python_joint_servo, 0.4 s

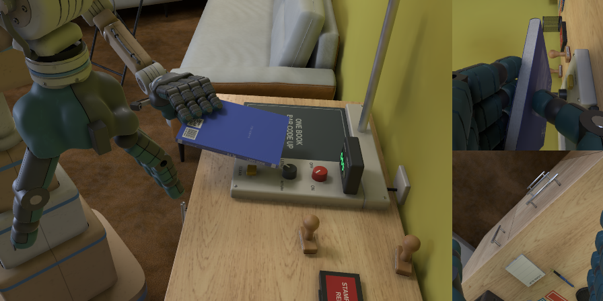R joints 86 -4 38 16 -116 -61, 654 34 289, 0 0 -100, 0 100 0, 156, tips 0 -96 181, 43 93 184, 14 93 184, -14 93 184, -43 93 184. L joints -40 29 114 15 24 11, 378 390 115, 99 -8 10, 10 -1 -100, 6, tips 0 18 178, 43 -15 184, 14 -15 184, -14 -15 184, -43 -15 184. Torso joints 519. Camera 1063 -74 681, -61 48 -63, 62 78 0
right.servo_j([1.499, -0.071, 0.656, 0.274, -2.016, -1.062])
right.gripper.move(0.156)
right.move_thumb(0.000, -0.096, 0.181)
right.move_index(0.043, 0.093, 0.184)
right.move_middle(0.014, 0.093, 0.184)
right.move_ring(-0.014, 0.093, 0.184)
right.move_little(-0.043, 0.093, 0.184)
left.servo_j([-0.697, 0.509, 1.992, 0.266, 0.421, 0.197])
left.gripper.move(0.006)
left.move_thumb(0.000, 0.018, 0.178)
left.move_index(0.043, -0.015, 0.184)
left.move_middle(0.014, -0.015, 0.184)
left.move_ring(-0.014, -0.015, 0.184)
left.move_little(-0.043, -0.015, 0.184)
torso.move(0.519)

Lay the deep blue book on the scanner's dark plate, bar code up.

right.servo_j([1.500, -0.070, 0.652, 0.275, -2.014, -1.064])
left.servo_j([-0.738, 0.715, 1.892, 0.649, 0.579, 0.004])
left.gripper.move(0.000)
left.move_thumb(0.000, 0.001, 0.173)
left.move_index(0.043, -0.002, 0.178)
left.move_middle(0.014, -0.002, 0.178)
left.move_ring(-0.014, -0.002, 0.178)
left.move_little(-0.043, -0.002, 0.178)
